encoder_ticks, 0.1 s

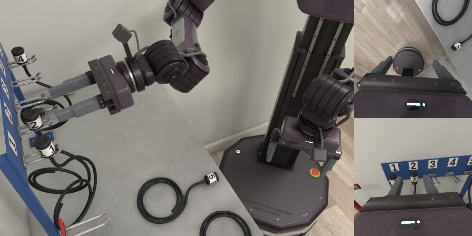R joints 17 39 -23 99 59 -49 13, 621 -487 339, 70 -70 -12, -71 -71 0, 55. L joints 15 -8 -37 94 8 -111 30, 442 -35 131, 0 0 -100, 0 -100 0, 110. Torso joints 811. Camera 929 -152 728, -64 -23 -73, -34 94 0
2239,2496,1789,3174,2716,1496,2199,55,2223,1957,1629,3118,2140,783,2388,110,811

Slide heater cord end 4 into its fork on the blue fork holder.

2117,2553,1922,3253,2602,1442,2277,55,2223,1957,1629,3118,2140,783,2388,110,811
